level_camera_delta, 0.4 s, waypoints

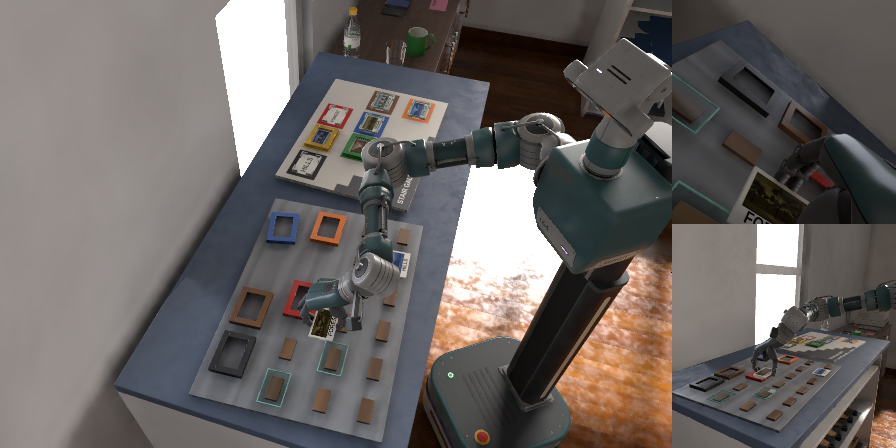R -15 1070 651, 1 100 1, -97 1 26, 49, tips 15 13 124, 24 76 125, 7 77 125, -10 43 56, -22 41 51. Base. Camera 1144, 1 75 66, 100 -1 0

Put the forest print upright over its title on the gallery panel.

R504501654501503498486t501516498i499491498m500492498r500500500l500500500 B500500500
